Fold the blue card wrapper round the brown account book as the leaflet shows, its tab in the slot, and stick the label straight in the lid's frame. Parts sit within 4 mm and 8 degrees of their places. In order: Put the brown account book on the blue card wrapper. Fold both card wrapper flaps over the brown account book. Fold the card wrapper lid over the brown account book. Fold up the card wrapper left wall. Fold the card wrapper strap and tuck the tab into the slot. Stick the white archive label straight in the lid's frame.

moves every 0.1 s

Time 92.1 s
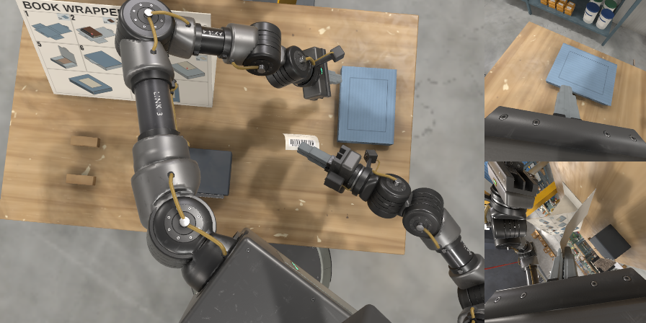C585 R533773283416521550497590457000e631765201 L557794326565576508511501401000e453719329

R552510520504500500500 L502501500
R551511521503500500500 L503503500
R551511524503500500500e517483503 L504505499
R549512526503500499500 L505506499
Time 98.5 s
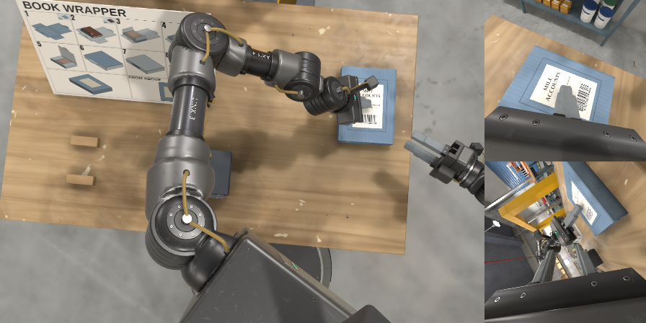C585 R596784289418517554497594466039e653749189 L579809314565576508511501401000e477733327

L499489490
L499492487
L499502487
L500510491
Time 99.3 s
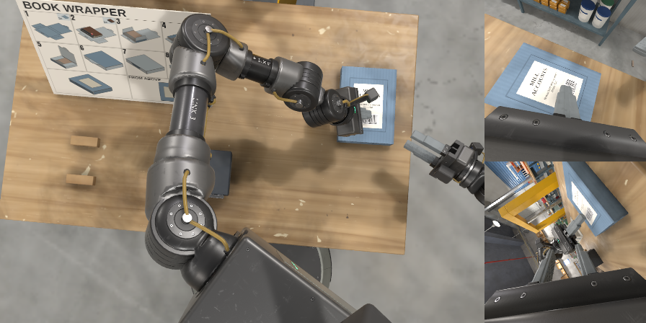C585 R596784289418517554497594466039e653749189 L578806306565576508511501401000e477734326

L499502487
L500509491
L500510497
L500507500
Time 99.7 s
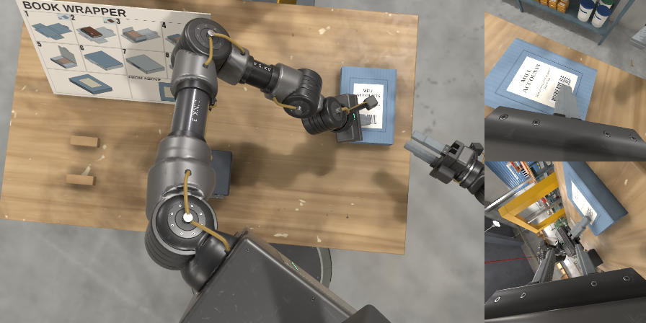C585 R596784289418517554497594466039e653749189 L579809303565576508511501401000e478736325

hold
hold
hold
hold
hold
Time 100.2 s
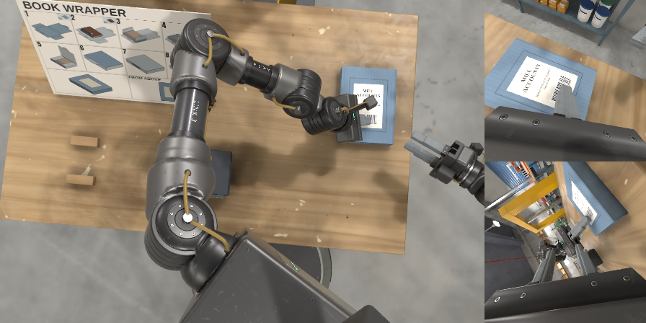C585 R596784288418517554497594466039e653749189 L578809303565576508511501401000e478736325

L498491500e501491504
L494480500500500501540
L481471502500500500540
L466470502500500500540
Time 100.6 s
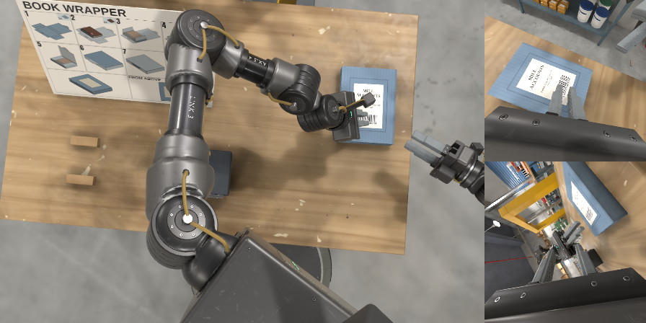C585 R596784289417517554497594466039e653749189 L573801303565576508511501401019e475731327

L457470504500500500538
L456471503
R500500500 L459474503
L463477502
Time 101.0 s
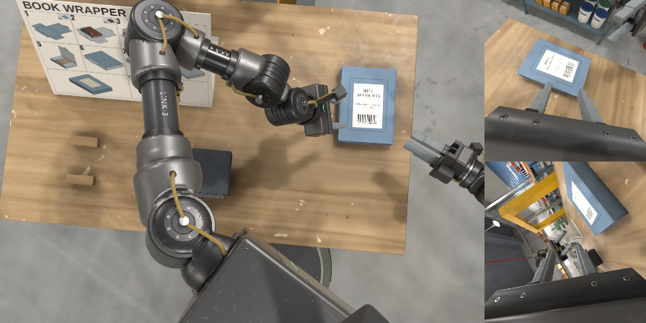C585 R596784289417517554497594466039e653749189 L556789304565576508511501401050e458722329

L471482502
L480487501
L489494501
L497498501
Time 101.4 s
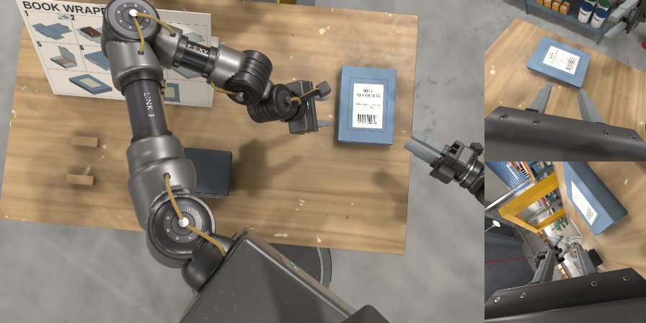C585 R596784288418517554497594466039e653749189 L548784305565576508511501401050e448717328

hold
hold
hold
hold
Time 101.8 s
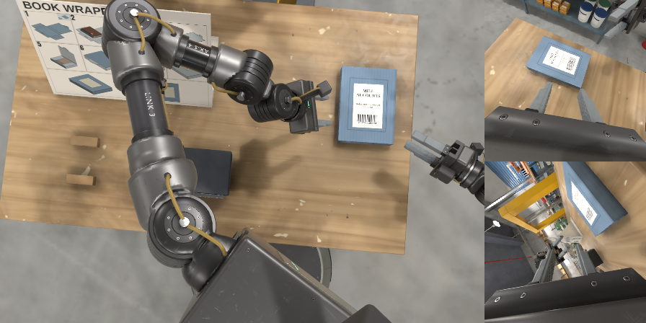C585 R596784289418517554497594466039e653749189 L549784305564576508511501401050e448717328

hold
hold
hold
hold
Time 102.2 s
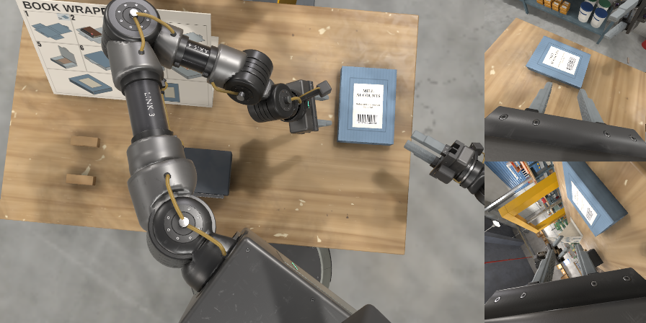C585 R596784289418517554497594466039e653749189 L549784305564576508511501401050e448717328

hold
hold
hold
hold
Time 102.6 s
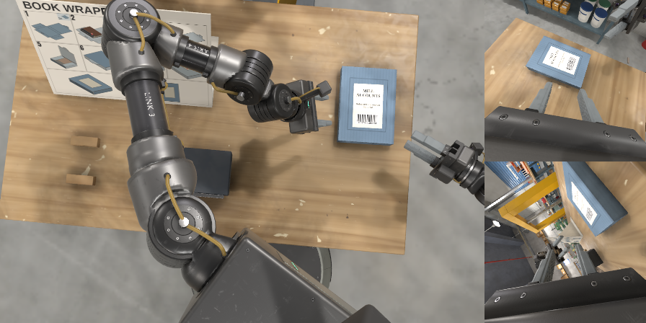C585 R596784289418517554497594466039e653749189 L548784305564576508511501401050e448717328

done
